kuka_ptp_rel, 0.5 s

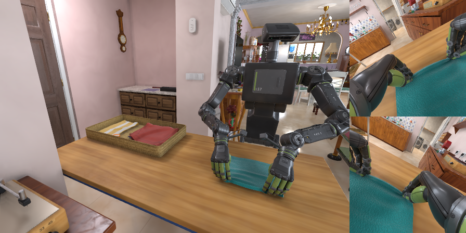R joints 38 23 -45 77 22 -41 42, 634 -108 822, 23 27 -93, 97 5 26, 0, tips 15 39 125, 21 47 125, 4 52 126, -13 47 122, -28 49 109. L joints 52 20 -69 72 19 -42 66, 634 40 820, 20 -26 -94, -98 4 -22, 0, tips 15 -40 125, 22 -51 126, 4 -52 126, -13 -47 122, -28 -49 109. Torso joints 445. Base. Camera 1284 -21 1295, -85 -44 -31, -46 89 -1

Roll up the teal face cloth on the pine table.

R: PTP_REL {A1 0.15, A2 0.78, A3 0.16, A4 1.74, A5 0.33, A6 -0.72, A7 -0.32}
R: GRIP(0.1)
L: PTP_REL {A1 -0.06, A2 0.97, A3 0.43, A4 2.10, A5 -0.97, A6 -0.30, A7 0.10}
